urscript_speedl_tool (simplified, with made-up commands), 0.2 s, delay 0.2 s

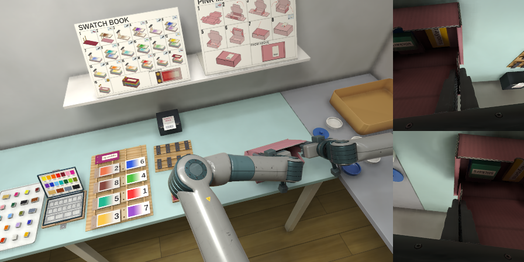R 377 851 659, -21 68 70, -97 -4 -25, 2. L 193 851 604, -21 68 70, -95 4 -32, 7. Base. Camera 1763, -5 75 66, 100 7 0

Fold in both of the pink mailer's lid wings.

right: speedl(in_tool([0.001, -0.001, -0.002, 0.00, 0.02, 0.00]), a=5)
right: rq_move(255)
left: speedl(in_tool([0.041, 0.006, 0.040, 0.01, -0.64, 0.07]), a=5)
left: rq_move(223)
set_base([0.000, 0.000, 0.00])
